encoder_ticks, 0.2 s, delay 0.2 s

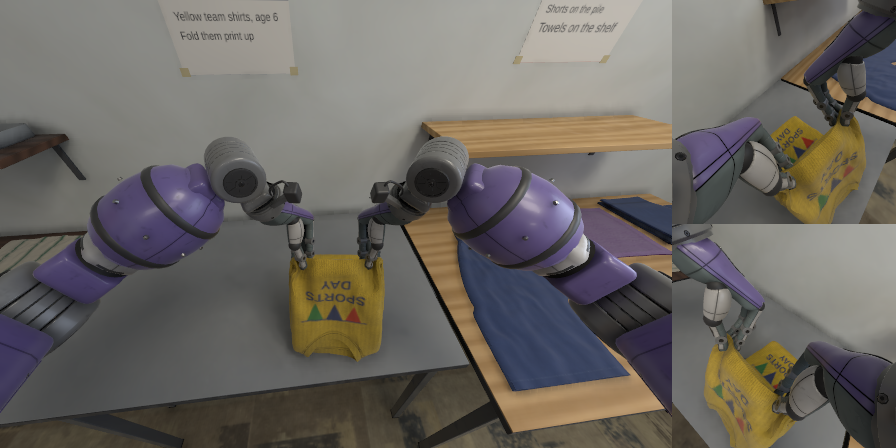R joints 83 37 -52 112 66 -91 47, 465 -61 238, -34 13 -93, 90 34 -28, 1, tips 15 34 125, 21 49 125, 3 49 127, -13 47 121. L joints 84 37 -53 112 67 -91 48, 465 61 237, -34 -13 -93, -90 33 28, 3, tips 15 -34 125, 22 -52 126, 3 -52 127, -13 -47 122. Torso joints 448. Base. Head 0 40. Camera 164 0 582, 77 0 -64, 0 -100 0
2992,2464,1457,3319,2802,1013,2588,1,15,34,125,21,49,125,3,49,127,-13,47,121,3001,2466,1444,3317,2807,1017,2595,3,15,-34,125,22,-52,126,3,-52,127,-13,-47,122,448,0,0,2048,2047,2504

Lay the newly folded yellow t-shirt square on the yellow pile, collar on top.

2997,2439,1449,3239,2801,1030,2539,0,21,76,104,18,25,113,6,35,118,-12,47,121,3007,2439,1436,3231,2808,1032,2544,0,20,-77,102,18,-26,113,5,-38,119,-12,-47,121,448,0,0,2048,2047,2504
